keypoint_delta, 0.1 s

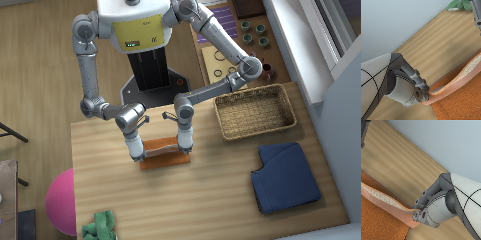R -231 1426 414, 1 100 4, 23 4 -97, 0, tips 17 40 135, 26 55 136, 8 55 137, -12 51 132. L -43 1427 447, -3 100 3, -8 -4 100, 0, tips 17 -40 136, 25 -54 136, 6 -56 138, -11 -51 131. Base. Camera 1534, -3 92 38, 100 4 0

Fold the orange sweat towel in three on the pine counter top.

R503495479500500499500500499t502519494i497491496m499492496r500500500 L504494479501501499501501499t502480493i498509496m499509495r500500500 B500500500
